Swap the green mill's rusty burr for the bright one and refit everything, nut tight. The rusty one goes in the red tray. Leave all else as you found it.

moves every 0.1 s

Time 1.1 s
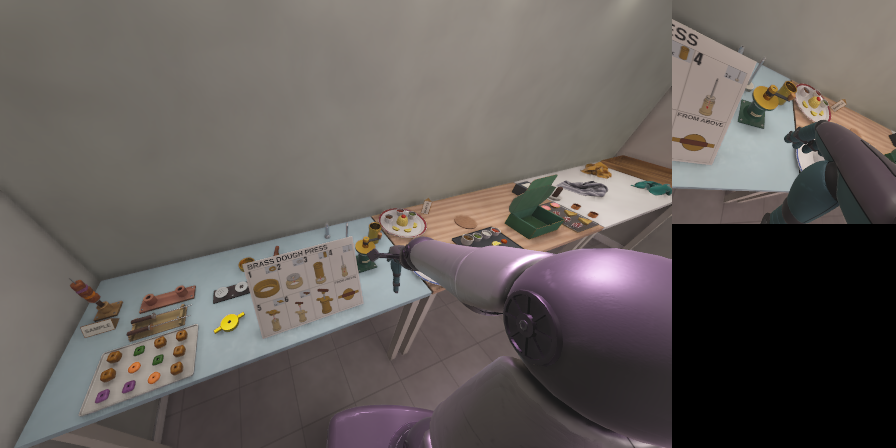C539 R543639362500600500506500600096t515488623i521606624m504606625r487607622l472604602e538532266

R501499499
B504500500
B515500500
B530500500
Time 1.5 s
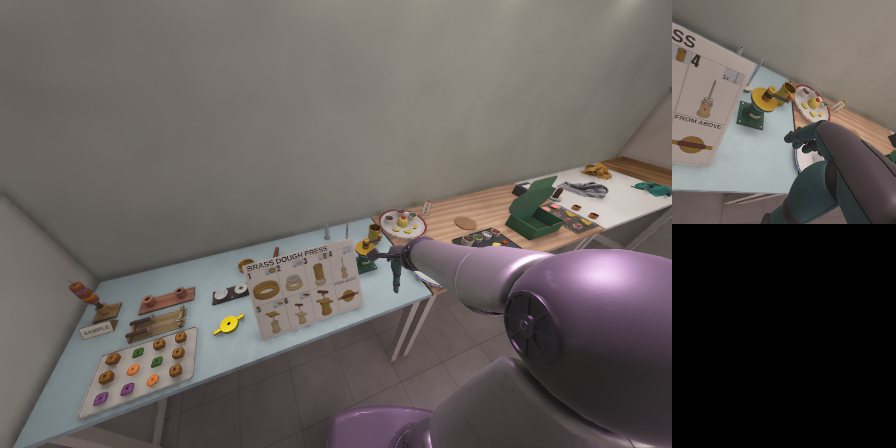C539 R543639363500600500506500600096t515488623i521606624m504606625r487607622l472604602e538532266

B543500501
B553500501
B560500501
R500500500 B562500501
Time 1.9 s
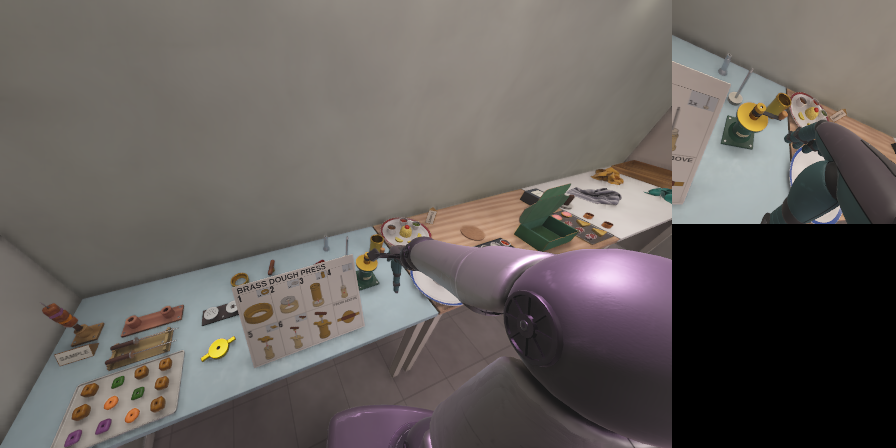C539 R543639362500600500506500600096t515488623i521606624m504606625r487607622l472604602e538532263

B559500501
B552500501
B543500500
B530500500
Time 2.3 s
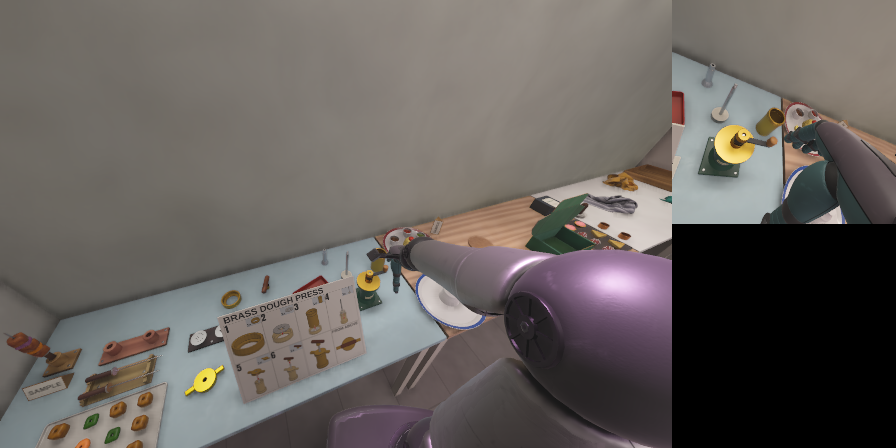C539 R543639362500600500506500600096t515488623i521606624m504606625r487607622l472604602e538532263

B515500500
hold
hold
hold
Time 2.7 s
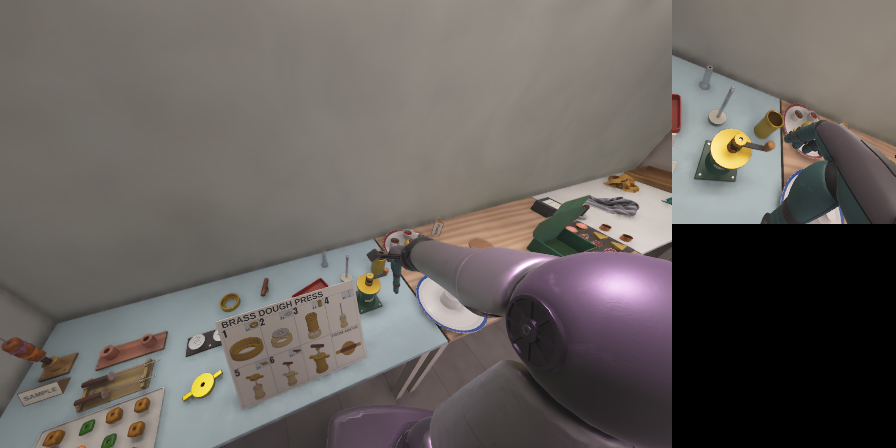C539 R543639362500600500506500600096t515488623i521606624m504606625r487607622l472604602e538532266

hold
hold
hold
hold
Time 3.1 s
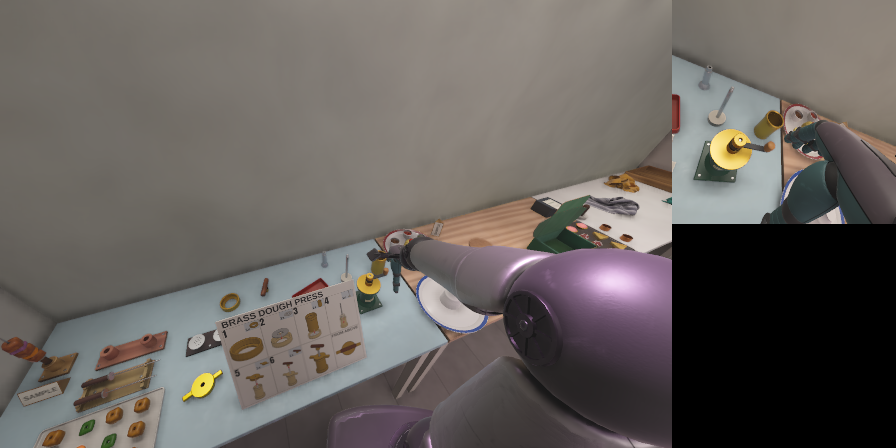C539 R543639362500600500506500600096t515488623i521606624m504606625r487607622l472604602e538532266

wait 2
Ri501500500r500489501l500498501
Ri502500500m501500500r500458494l502476507
Ri502500500m502500500r502437467l506446496
Rm502500500r503450448l507440468
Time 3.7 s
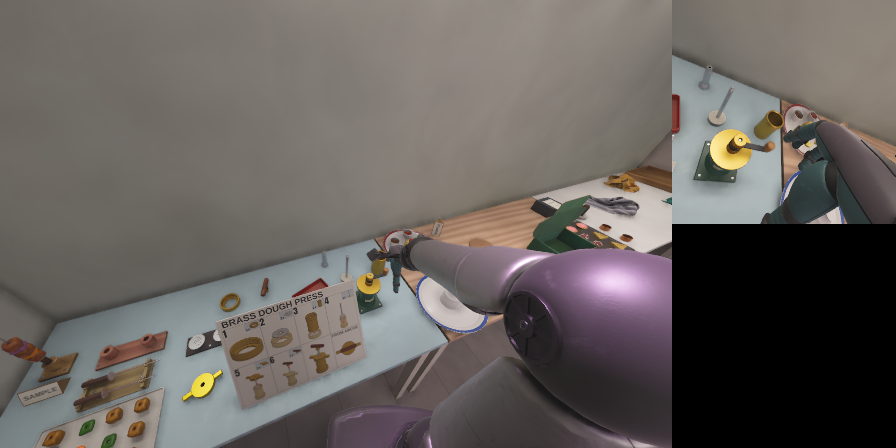C539 R543639362500600500506500600096t515488623i523605624m505606625r488561613l474576609e538532266

Rl505462455
Rl501489465
Rl500500486
Rt500501500i500499500m500499500r500501495l500501494
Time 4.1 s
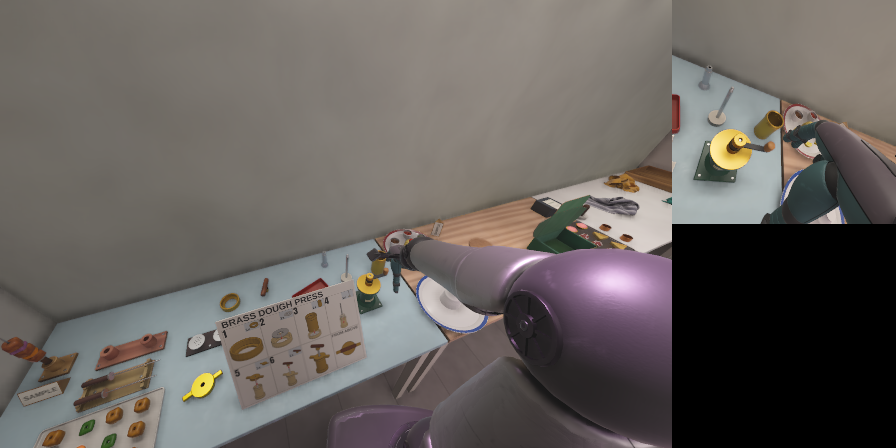C539 R543639362500600500506500600096t515488623i523606624m506606625r490539571l478538563e538532266

R499501501t500512501i500485501m500488500
R497503504500501500500
R493507510500502500500t500514501i501487500m500488500
R488511516500503500500t500512500i501489500m500488500
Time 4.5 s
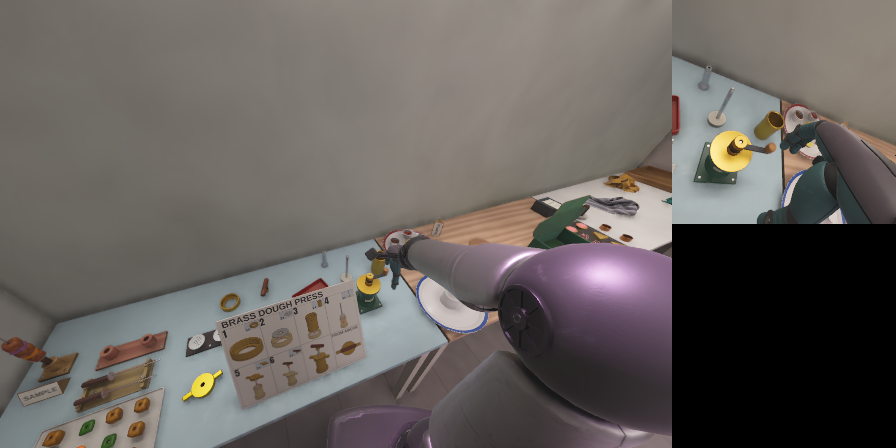C539 R542640364500600500507500600077t515501624i523590625m506594625r490540566l478539560e538532268

R482516523500504500500t500513500i500488500m500488500
R477521529501505500500t500513500i500488500m500488500
R475522531501505500500t500510500i500495500m500489500
R477520528501504500500t500503500i500496500m500495500
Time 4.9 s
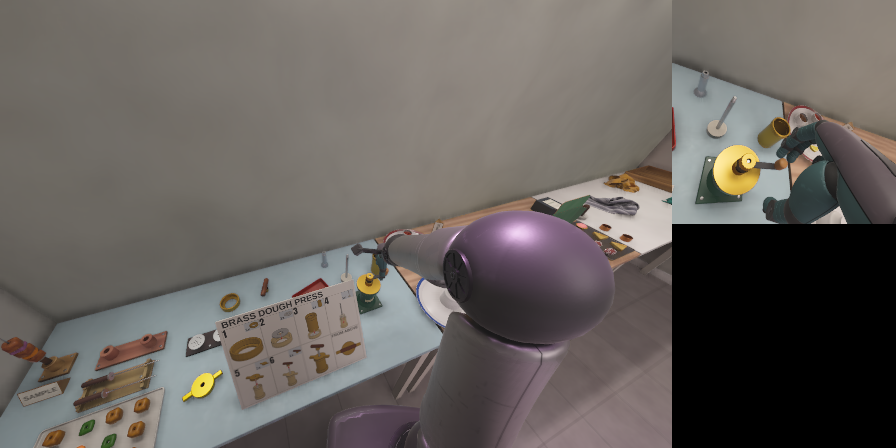C539 R534647373500600500512500599047t515516625i524577625m506579625r490540566l478539560e532535281

R483515522500504500500t500502500m500496500
R489510514t500503500i500497500r500500499
R494505508t501514498i499493499m500493498r500500497l501501498
R498502503t500505499i500498499m500497499r500500499l500501499
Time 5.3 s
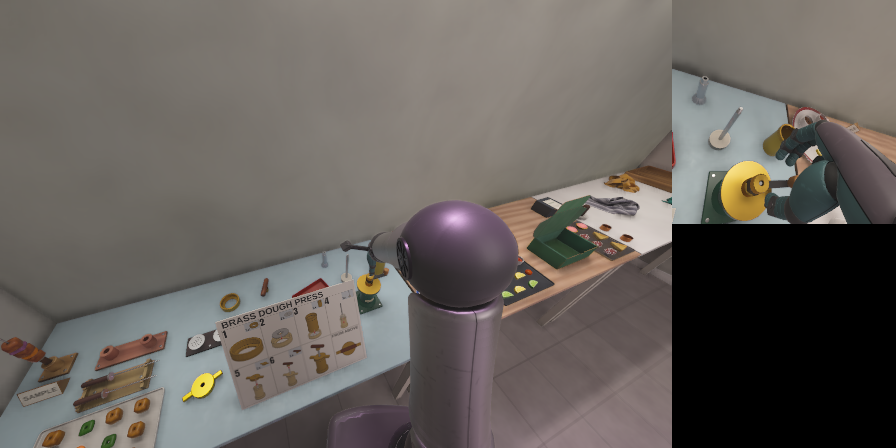C539 R529651380500600499516501599037t515521624i524573625m506574625r490540565l479539559e526538288

Rt500497500i500502500m500502500r500500501
Rl500500501
Ri500503501
hold
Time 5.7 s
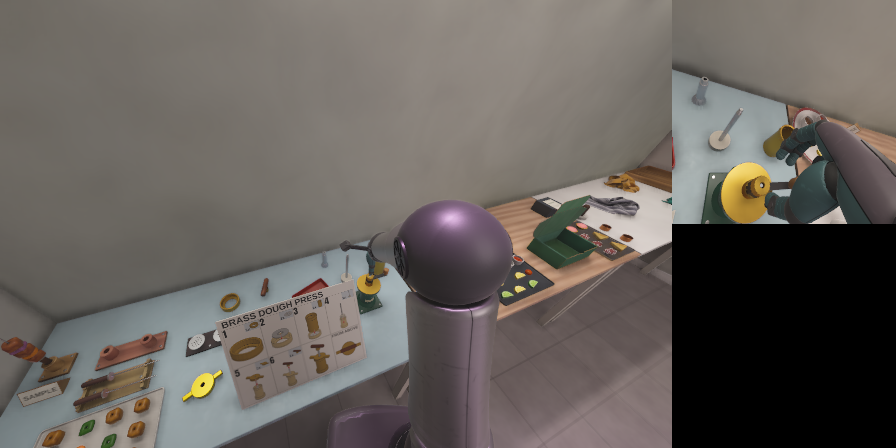C539 R529652380500600500516500599042t515519624i524575626m506575625r490540566l479539559e525538289

hold
R501499498
R502499498
R502498498
hold
R501499498
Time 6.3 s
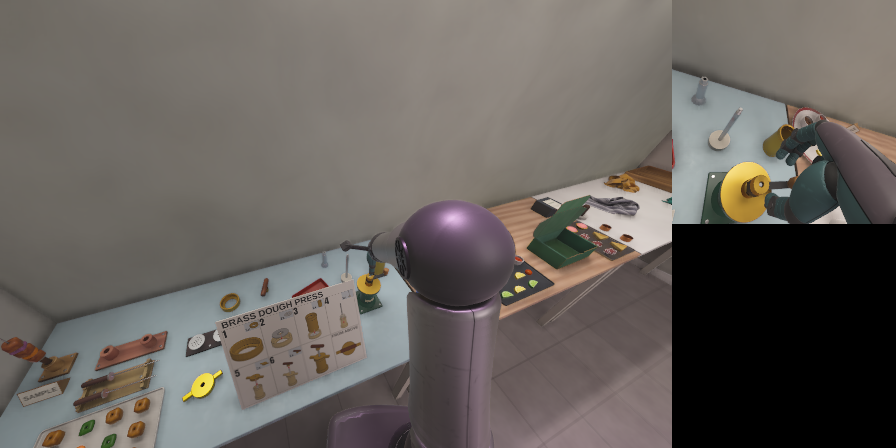C539 R529651380500600500516500599042t515519624i524575626m506575625r490540566l479539559e526538289

hold
hold
R501502499500505500500
R501505498500510500500
R499509498500516500500
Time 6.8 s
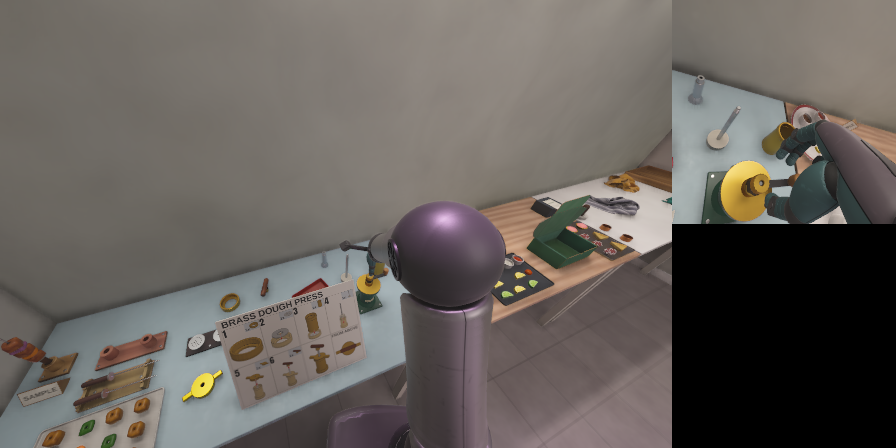C539 R529652380500600499521501598042t515519624i524575626m506575625r490540566l479539559e522539289

R499511498501520500500
R500512498501522500500
R500512498501523500500
R500512498500523500500
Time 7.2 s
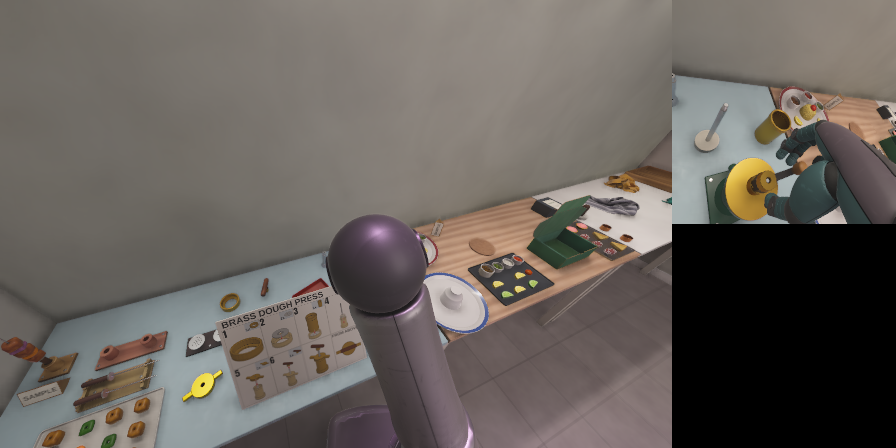C539 R529657379499600500544500590042t515519624i524575626m506575625r490540566l479539559e506544290

R500512499500523499500
R501513499500523499500
R501513499500523500500
R501511498500520500500
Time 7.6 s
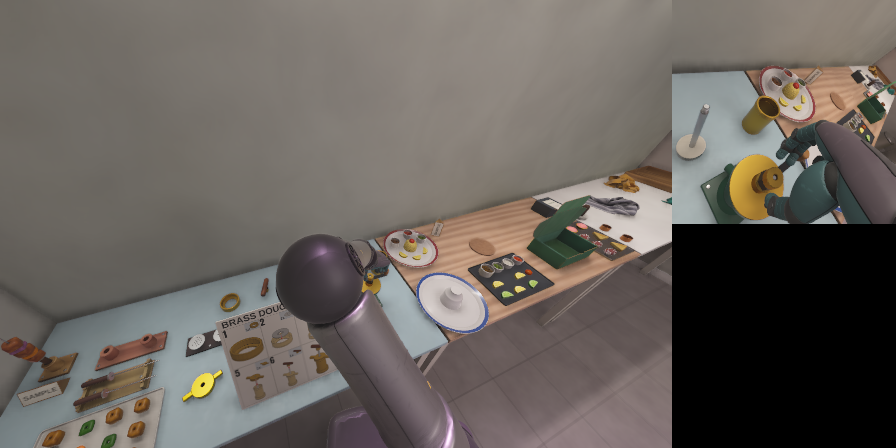C539 R529661379500600500568500574042t515519624i524575626m506575625r490540566l479539559e492553292

R501509499500516500500
R501505499500510500500
hold
hold
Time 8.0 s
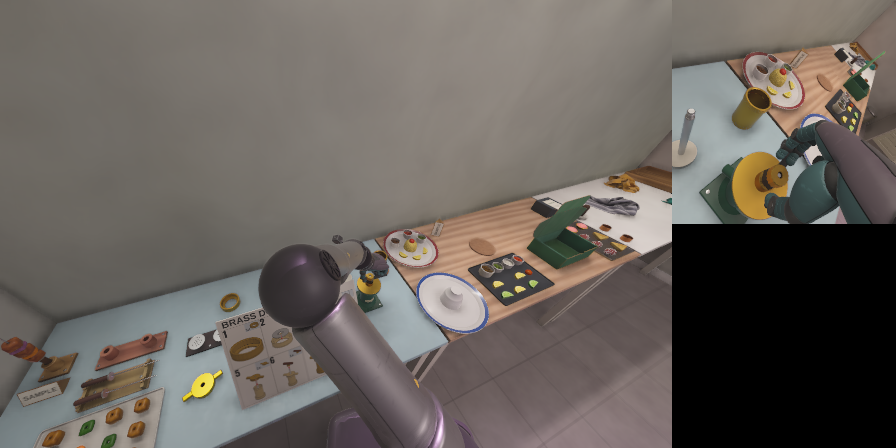C539 R529664379500600500578500563042t515519624i524575626m506575625r490540566l479539559e487557293

hold
Rt500505500i500494500m500496500
hold
Rt500505500i500494499m500496500
Rt500504500i500494499m500496500
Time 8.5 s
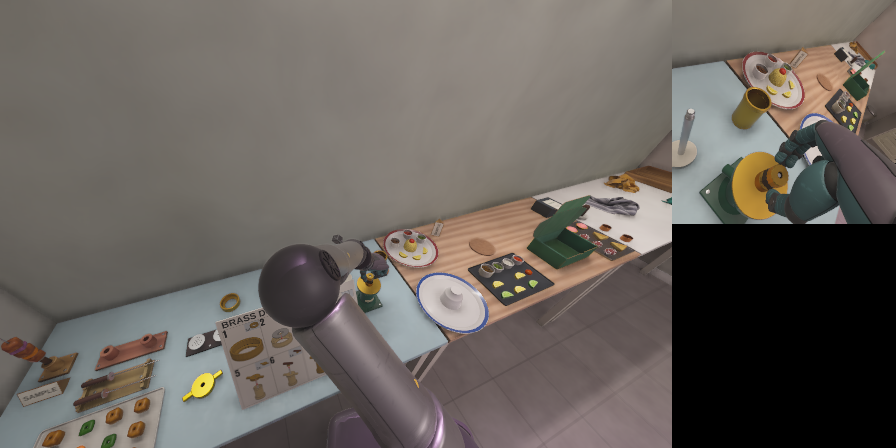C539 R529664379500600500578500563032t515523624i523569625m506572625r490540566l479539559e487557293

Rt500503500i500495500m500496500
Rt500503500m500496500
Rt500504500i500501500m500496500
Rm500496500
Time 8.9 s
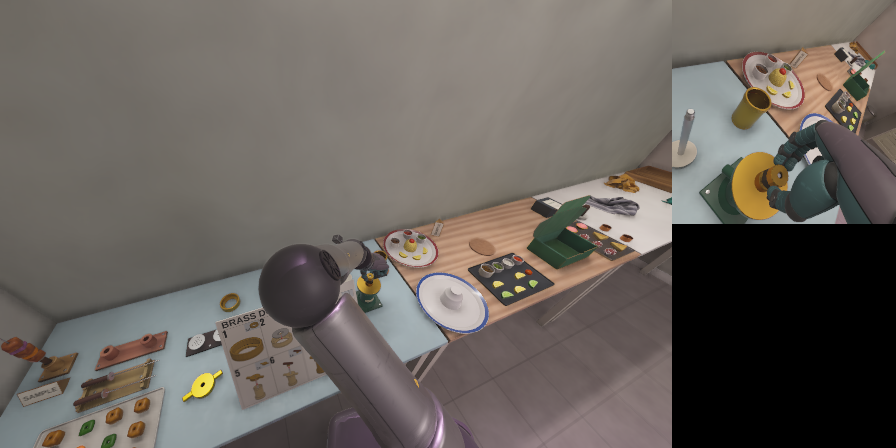C539 R529664379500600500578500563024t515527624i524566625m506567625r490540566l479539559e487557293

Rt500504500m500496500
Rt499504500m500498500
Rt500504499i500499500m500498499
Rt501512496i499494498m500494497r500500497l500500498
Rt502519493i499491498m500490496
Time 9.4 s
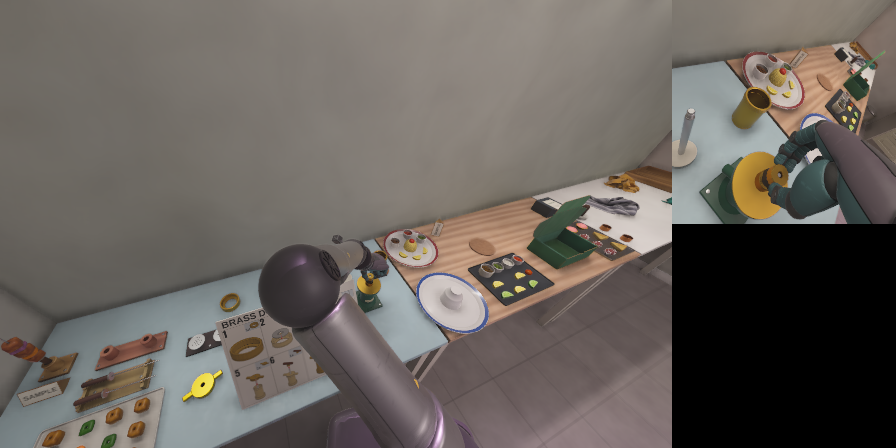C539 R529664379500600500578500563019t516531624i523565625m506564625r490540565l479539558e487557293

Rt502520493i499491498m500489496r500500497l501500497
R501499499500494500500t502523491i499490497m500488495r500500497
R501499499500484500500t502522492r500500497l501501498
R501499499500473500500t502523491i498489497m499488495r500500497l500500498
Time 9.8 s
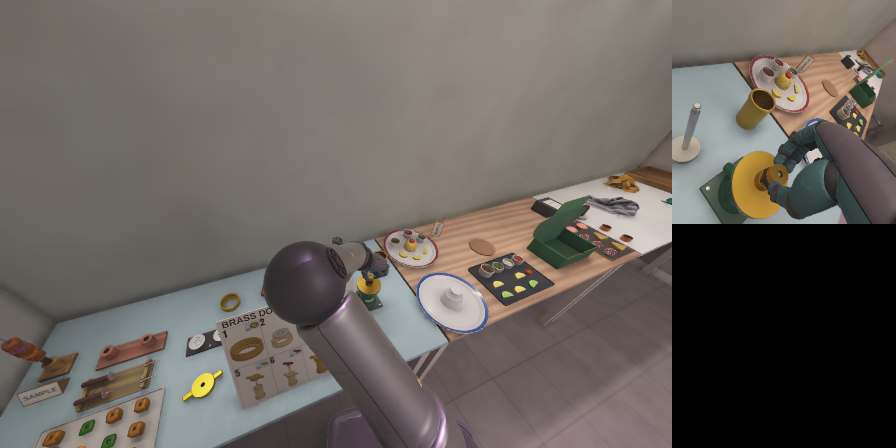C539 R530664379500600500571500571018t518532624i524565625m506563625r490540561l479540555e489556293

R501500500500464500500t501527489i498487496m499486494r500500497l500500498
R500500500500458500500t500530487i498485495m500486494l500500498
R500499500500459501500t498533485i498483494m500485493r500501497l500501498
R499499500501465501500t495533485m500487494l500501498
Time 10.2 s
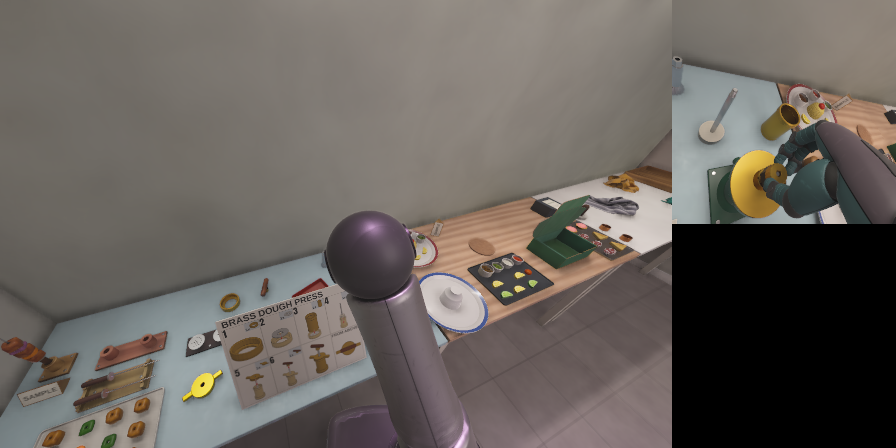C539 R530664379500600499532501595016t524532623i523566625m505561624r490541558l479540553e507546296

R498499500501471501500t493532485i498482494l500501498
R498499500501474500500t492532485m501488494r499501499
R499499499500475500500
R499500499500476501500t493532485i498483494m502486493r499502499l500501499
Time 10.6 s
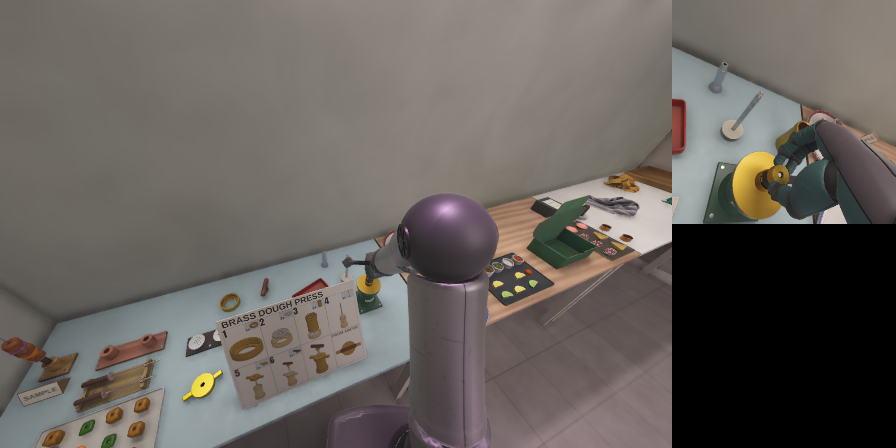C539 R529664379501600500500500600017t515532624i524564625m505564625r490542556l478541551e529542298

R500500499500476501500
R501500499500476501500
R501500499499476501500t506532486i497487496m498481492
R501500500499477501500e575520502
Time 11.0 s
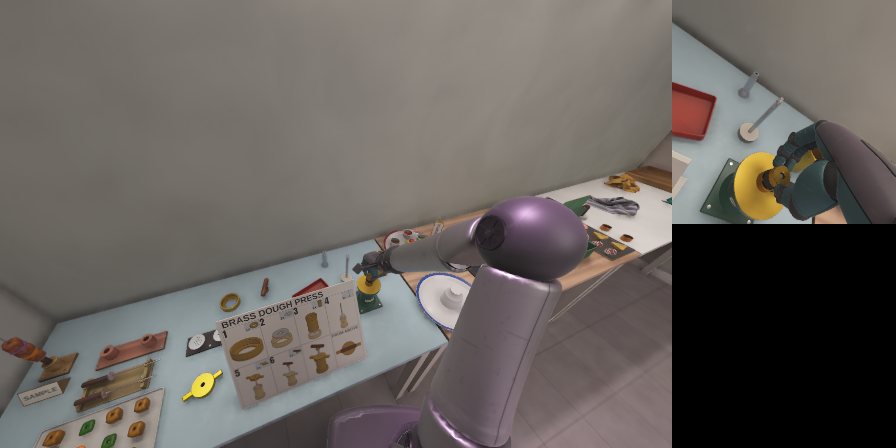C539 R529664379500600500471500596016t509532623i524562624m506565625r490543556l478542551e553544299

R502500500500477501500t509532486i497488496
R501500500500475501500
R501500499500472501500
R501500499500477501500
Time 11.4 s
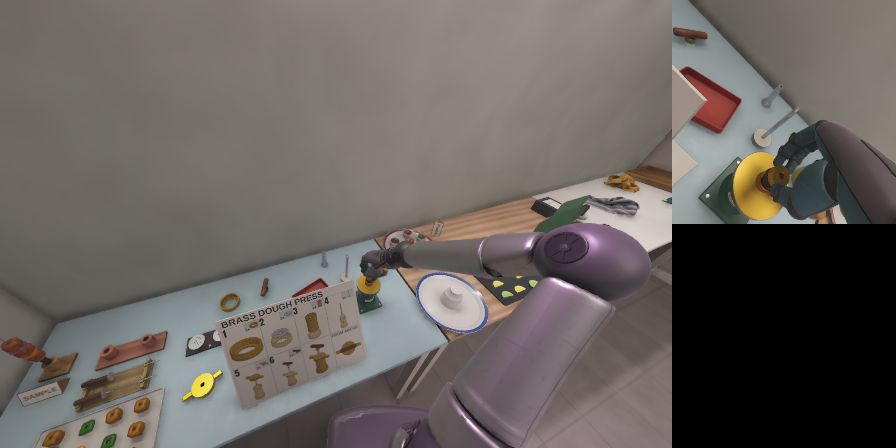C539 R529664379500600500444500583016t513532624i523563625m505563625r490543556l478542551e578554299

R501500500500486501500
R500500499
R500500499499499500500i498485494m501484492
hold
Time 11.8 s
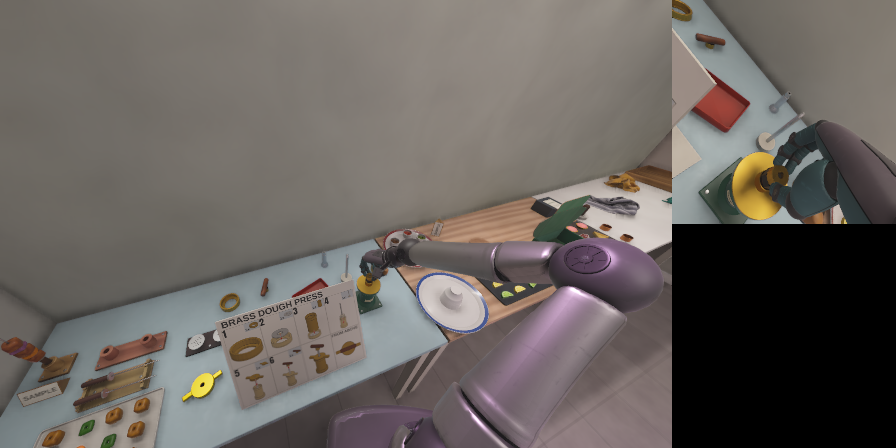C539 R529664379500600501437499578017t514531624i524563625m506563625r490543556l478542551e587560298

Rt503529488i498488496m500486494
Rt501515495i498494498m499493497
Rt501500500i499500500m499500500
Rt500498500i500502500m500502500
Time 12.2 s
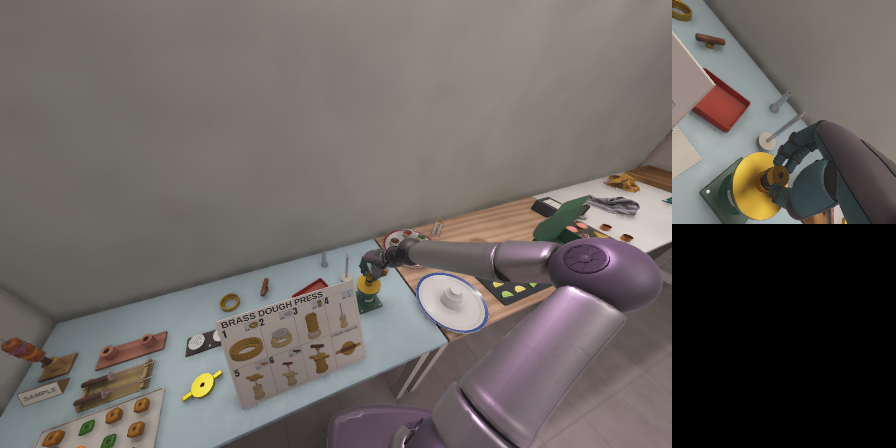C539 R529664379500600500437500578020t514530624i524564625m505564625r490543556l478542551e587560298

R500500499t500496500i500504500m500504500
Rt501491500i500509500m500509500r500499502l500499502
Rt501491500i500509500m501508500r500499504l500499503
Rt501495500i500504500m501504500r501497505l501498506
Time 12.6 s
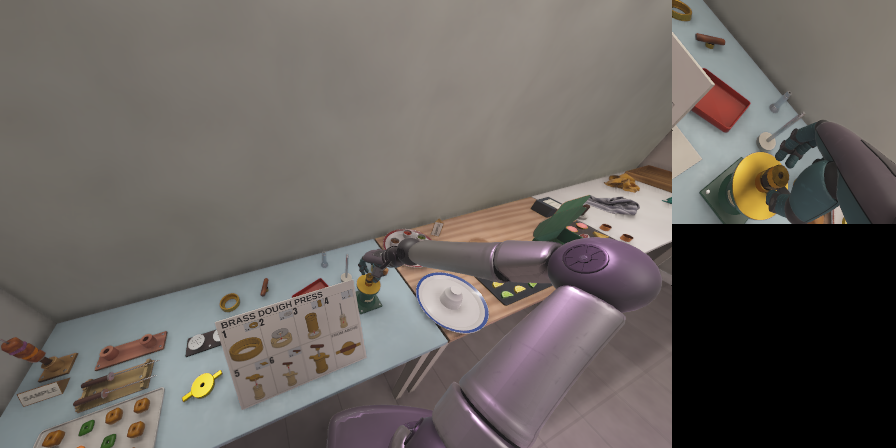C539 R529664379500600500437500578037t515521624i524573625m506573625r490542559l478541553e587560299

Rr500499506l501499503
R497500502r500500504
R493502508r500501503l500500502
R494502512500501500500r500500502
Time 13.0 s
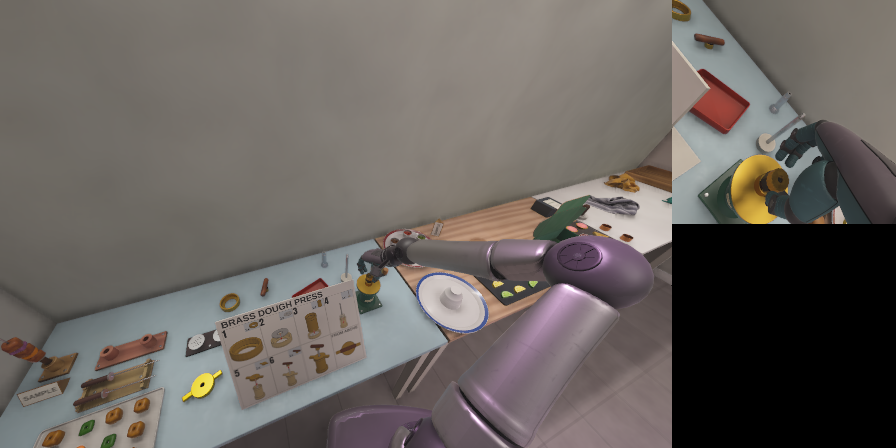C539 R528664381500600500437500578037t515521624i524573625m506573625r490541564l478540557e586560300

R499502512500502500500r500500502
R502500511500504500500l500500502
R502499512501504500500t498506500r500500501
R498499512501504500500t498508500
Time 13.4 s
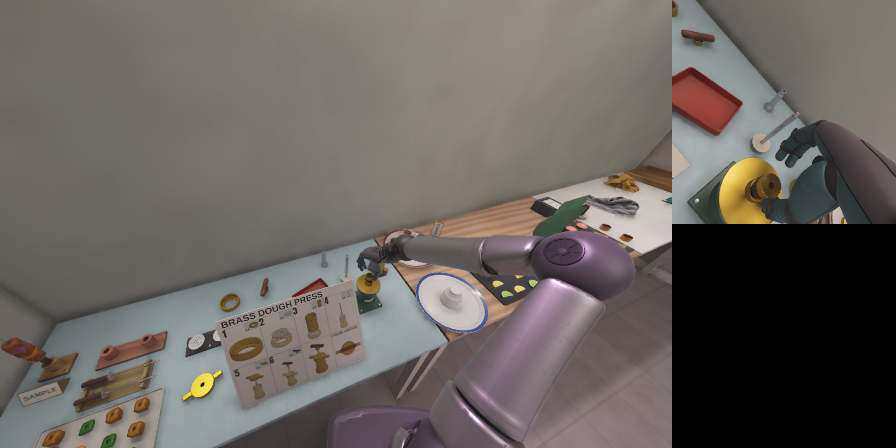C539 R528665385500600500440500580044t515513625i524573625m506573625r490541566l478540559e584561303

R495499511501504500500t498511499l501499501
R491499507501505500500t500513499
R489499504501505500500t503514499
R487498499500505500500t506513499
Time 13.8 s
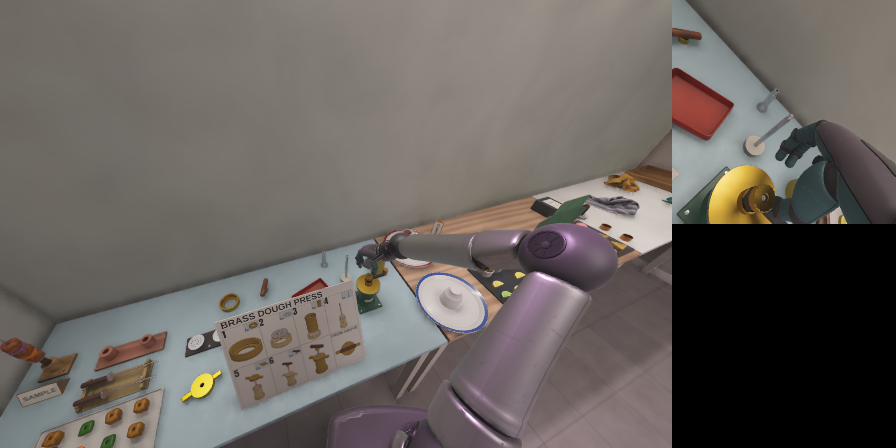C539 R526665387500600500445500583037t507521624i524573625m506573625r490541566l479539560e579559305

R487498495500504500500t510511499
R489499491500504500500t512506500
R494499488500505500500t511499501
R499500487500505500500t508494502
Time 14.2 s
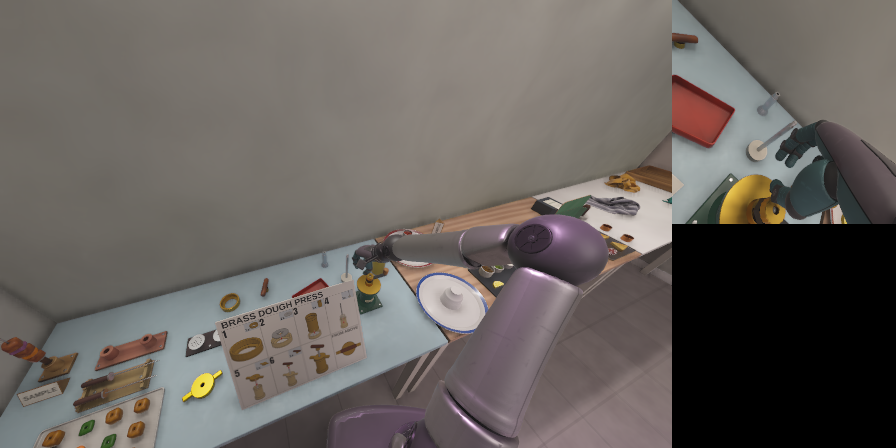C539 R523664385500600500449500586024t517534622i524573625m506573625r490541566l479539560e573555305

R504500487500505500500t505490502
R507501489500505500500t502488502
R510501491500505500500t499486502
R513501495500504500500t496487502
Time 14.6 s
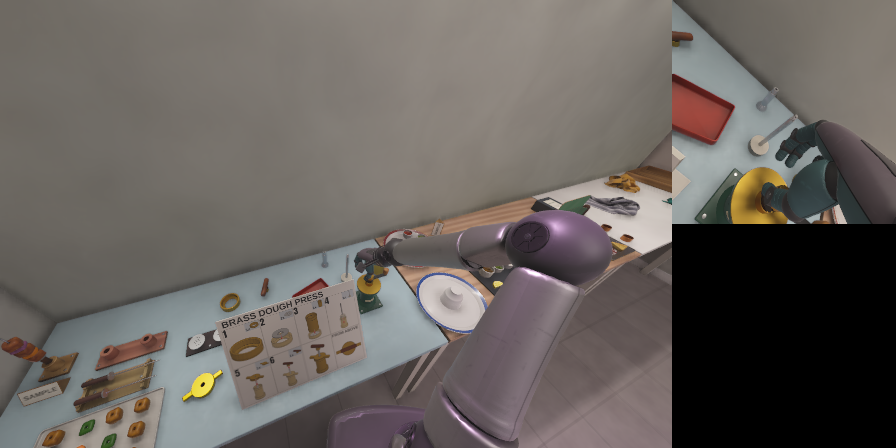C539 R525664382500600500454500589033t523525624i524573625m506573625r490541566l479539560e569551303

R514500499500504500500t493489501
R514499503500504500500t492492500
R512499507500504500500t490496500
R509499510500504500500t491500499
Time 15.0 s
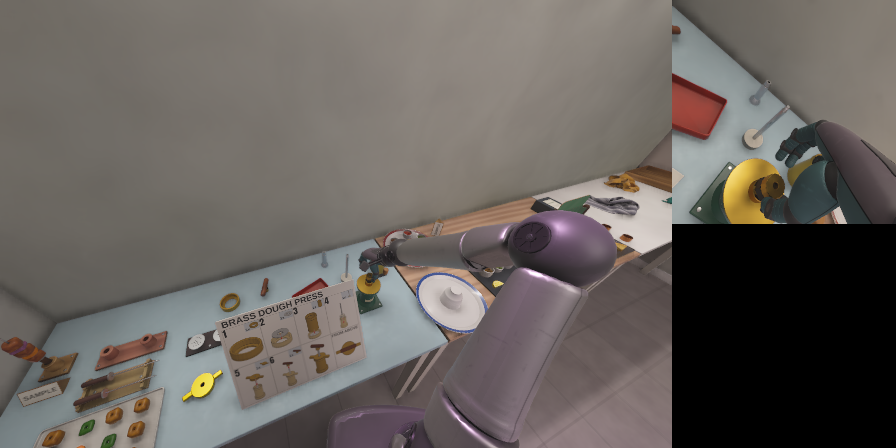C539 R529664384500600500458500591044t516513625i524573625m506573625r490541566l479539560e569551302

R504499511501504500500t494504499
R499499510501505500500t497506499
R495498509501505500500t499507500
R492498507500504500500t501509500
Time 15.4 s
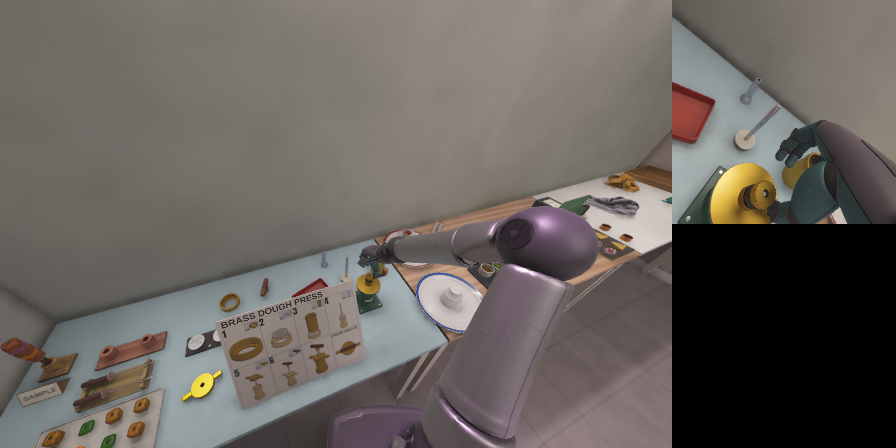C539 R529664387500600500464500593044t508514624i524573625m506573625r490541566l479539560e566551304

R490498504500504500500t504510500
R489499499500504500500t507511500
R488499495500505500500t511511500
R489499491500505500500t512507500
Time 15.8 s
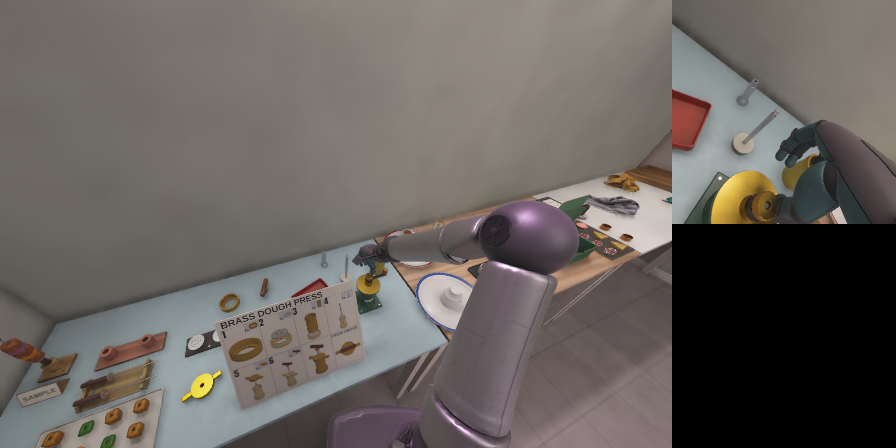C539 R526664387500600500468500595033t504525623i524573625m506573625r490541566l479539560e559549304

R491499488500505500500t516505500
R494499486500505501500t518499501
R500499485500505500500t515491502
R507501487500505500500t507488503
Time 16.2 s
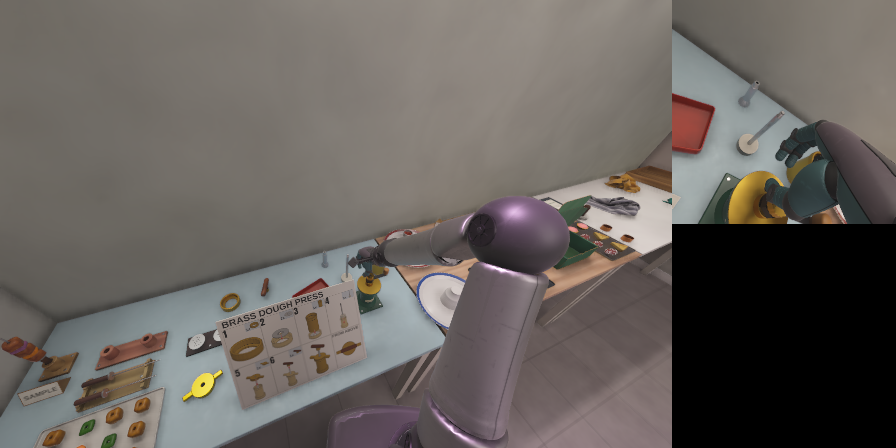C539 R525664384500600500473500596028t523529623i524573625m506573625r490541566l479539560e554546303

R511500491500505500500t501488502
R512500495500505500500t498491502
R512499500500504500500t497494501
R512500503500504500500t495495501
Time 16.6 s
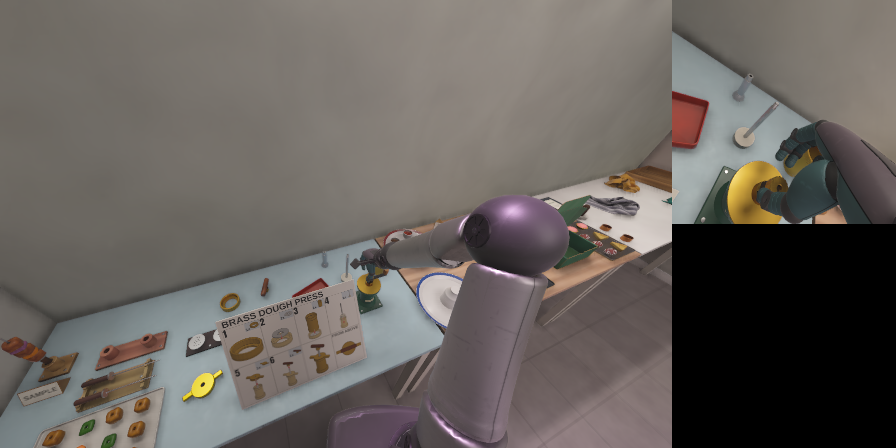C539 R528664383500600500478500598039t526518625i524573625m506573625r490541566l479539560e551545301

R512499506500504500500t494498500
R509499509500504500500t490501500
R505499511500504500500t491505499
R500499512501504500500t490509499
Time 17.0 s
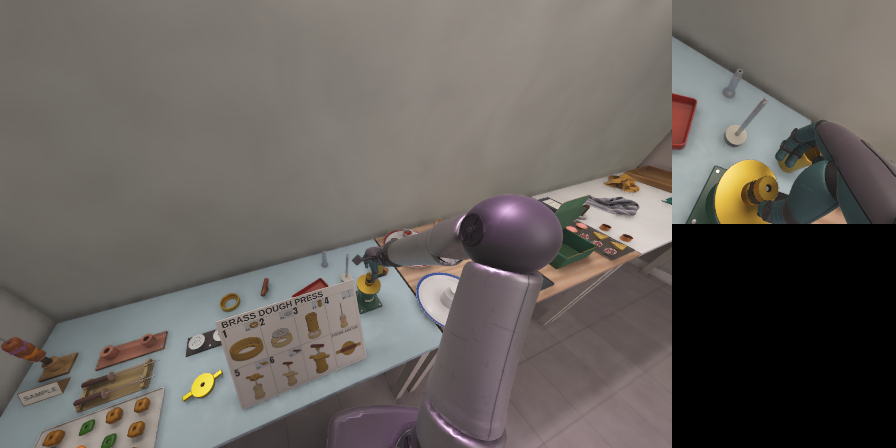C539 R531664385500600499483501599048t517509625i524573625m506573625r490541566l479539560e551545303

R496499511501504500500t492514499
R492499509501504500500t496516498
R489499505500505500500t502517498
R488499500500505500500t507514499
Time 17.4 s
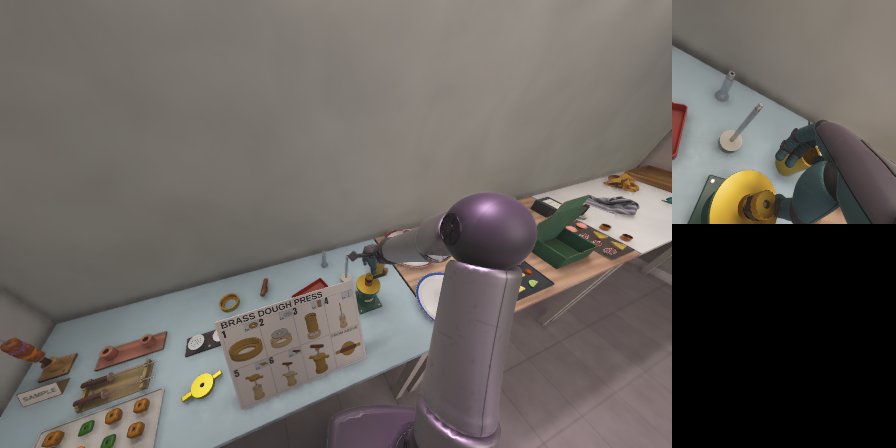C539 R529664388500600500489500599034t505523623i524573625m506573625r490541566l479539560e545546304

R489498495500505500500t509508500
R490498492501504500500t512504501
R492499488500504500500t512498502
R497500486500504500500t509493502
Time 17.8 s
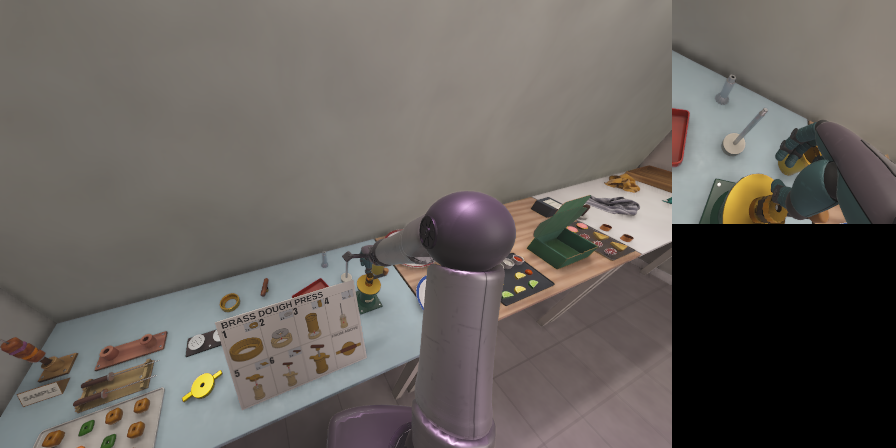C539 R526664386500600500493500600023t517534622i524573625m506573625r490541566l479539560e538544302

R503500486500505500500t506489502
R508500489500505500500t501487502
R512500492500505500500t497488502
R513500496500504500500t495492501
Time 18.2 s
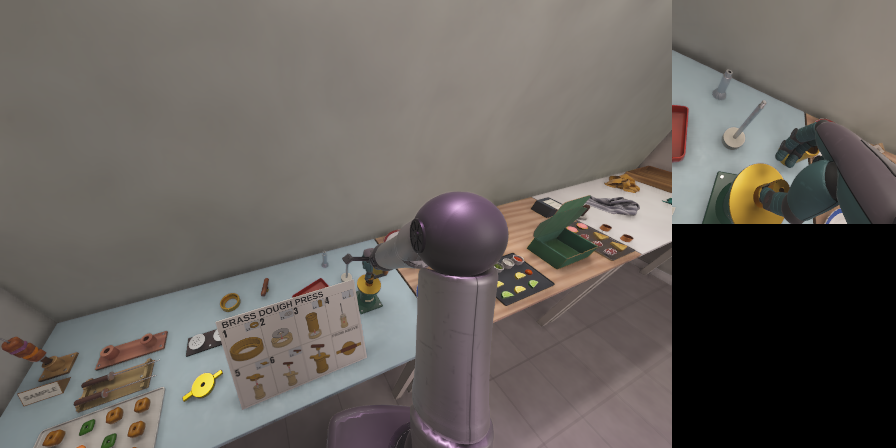C539 R528664383500600500499500600038t522519625i524573625m506573625r490541566l479539560e534543300

R514500499500504500500t493496500
R515500500500504500500t493500500
R517500498500504500500t494503500
R515500497500504500500t496505500
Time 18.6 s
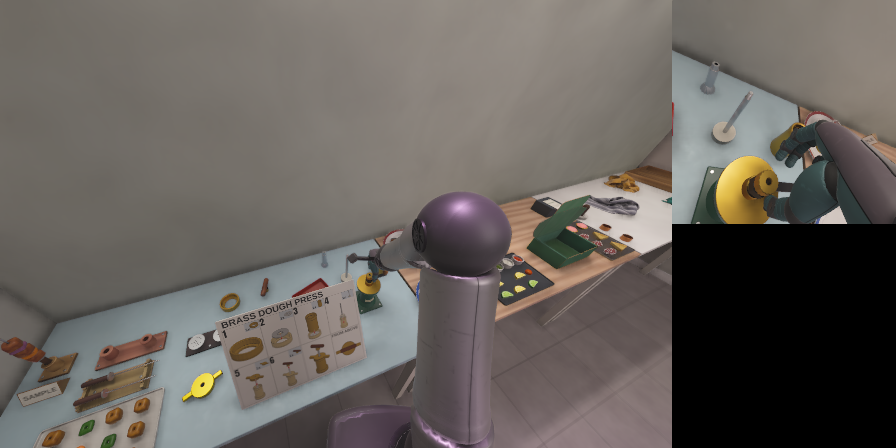C539 R533664382500600500504500600040t514517625i524573625m506573625r490541566l479539560e534543300

R510499497t499505499
Rt501503499
hold
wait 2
R500500498
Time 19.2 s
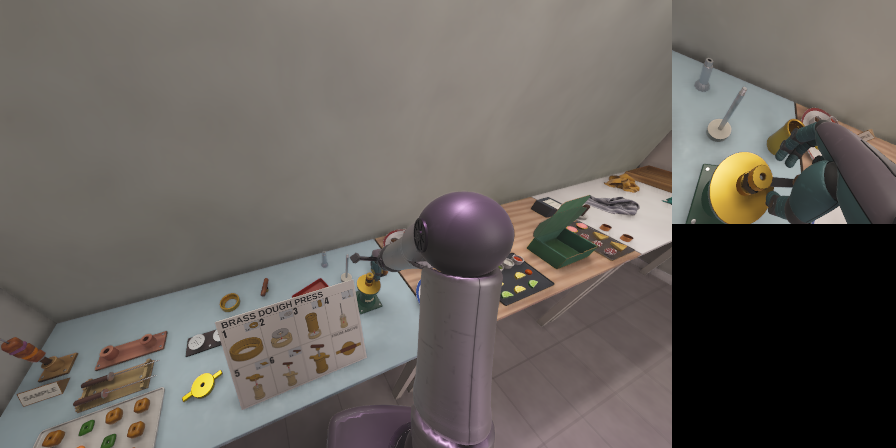C539 R535664382500600500506500600037t515521624i524573625m506573625r490541566l479539560e534543300

R496500494500501500500
R491499490500503500500
R486497490500504500500
R484496492500504500500
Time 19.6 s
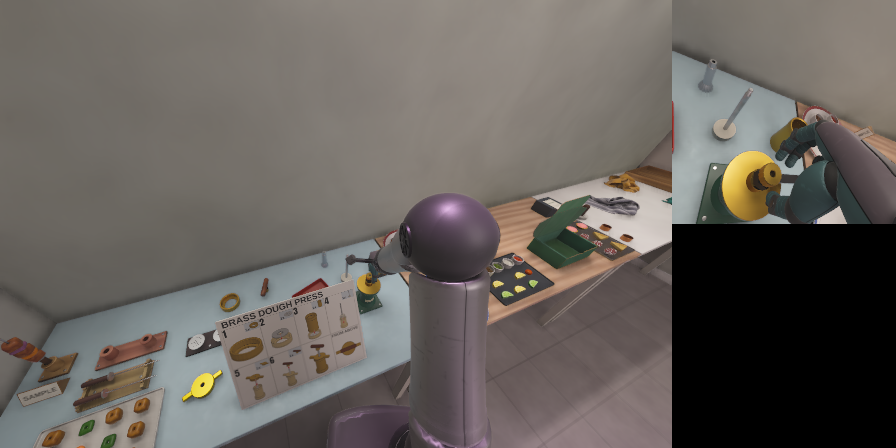C539 R531663380500600500509500600037t515521624i524573625m506573625r490541566l479539560e529542298

R489496495
hold
hold
hold
hold
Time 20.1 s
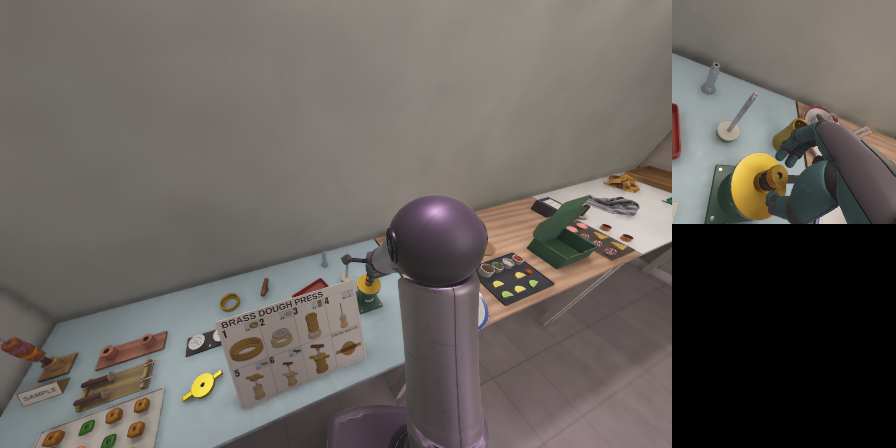C539 R529663379500600500510500599037t515521624i524573625m506573625r490541566l479539560e525542296

R500500499t500504500i500496500m500495500
R500501500
Ri500496500m500495500
Rt500503500i500496500m500495500
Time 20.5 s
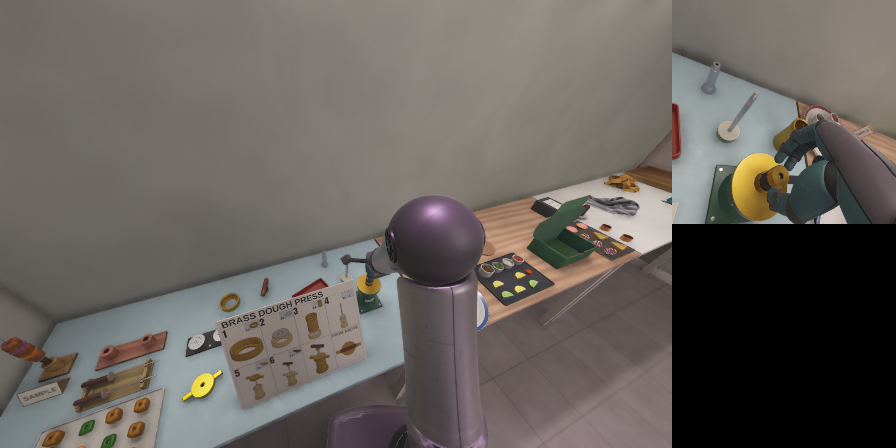C539 R529663379500600500510500599028t515525624i524568625m506567625r490541566l479539560e525542297

R501499499t500503500m500495500
R501499499500499500500t500503500i500496500m500495500
R501500498500492500500t500503500i500496500m500495500
R501500498500484500500t500504500i500496500m500500499
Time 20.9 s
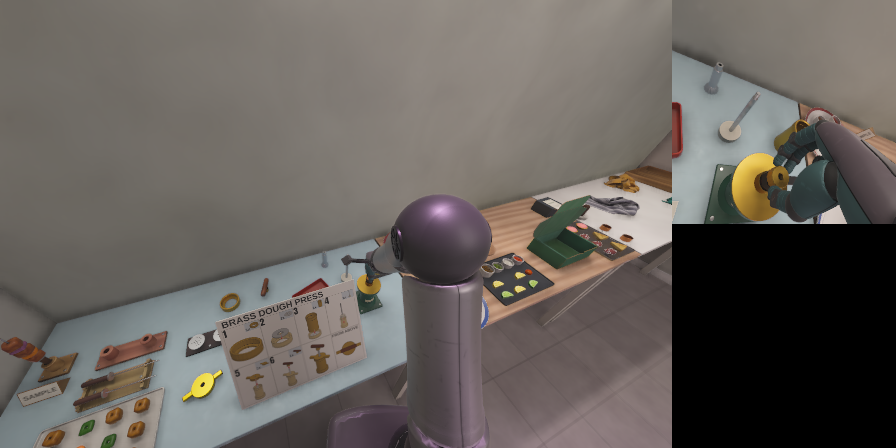C539 R529663379500600500505500600021t515527624i524564625m506563626r490541566l479539560e527542297

R501500498500478501500t500499500i500496500m500500499
R501500498500477501500t500503500i499499500m500496499
R501499499500476500500t501514496i498494498m500490497r500500498l500500498
R501499499500476500500t503524492i498489496m500486495r500500497
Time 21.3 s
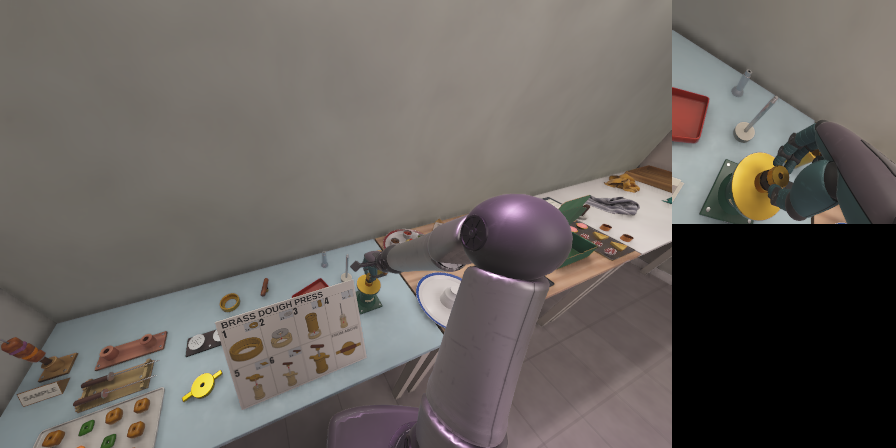C539 R529663379501600500478501597018t515529624i523563625m506563625r490541565l479539559e548543298

R501499499500476500500t503526490i498487495m499485493l501500497
R501499499500476501500t502526490i498486495m499484493r500500497e569524501
R500499499500474501500r500500497l501501497
R500498499500473501500
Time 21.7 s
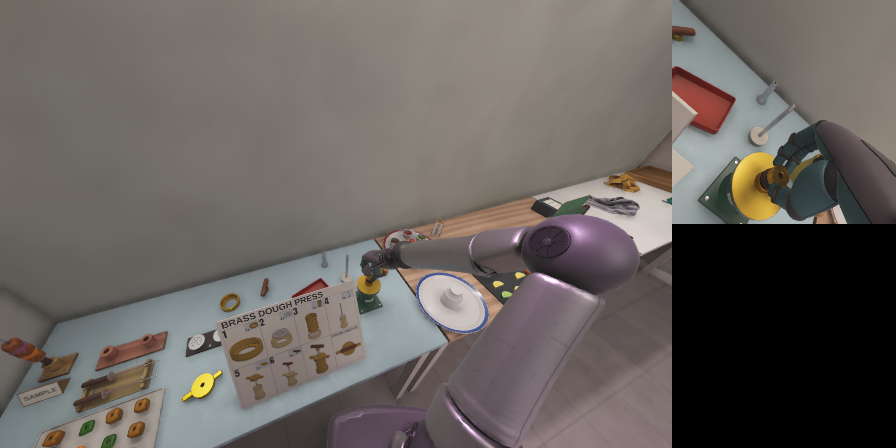C539 R529664379501600500449501586017t515530624i524562625m506562625r490541561l479540555e572550299

R501497499500478501500t502524491i498487496m500486494r500500497l500500498
R501496499t501517494i499491497m500489495l500500498
R500496499t501520493i498489496m500487494r500501497l500500498
Rt501523492i498487496m499486494l500501498
